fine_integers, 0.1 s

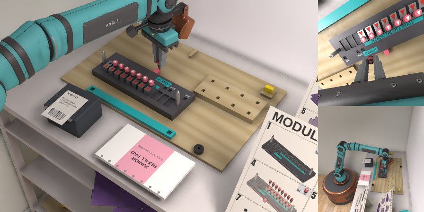R 821 -138 942, 0 0 -100, 31 95 0, 14. Camera -61 -721 1820, 59 39 -71, 55 -84 -1
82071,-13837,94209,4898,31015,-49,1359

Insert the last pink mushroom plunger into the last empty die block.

81043,-7698,94259,12255,28927,-53,859
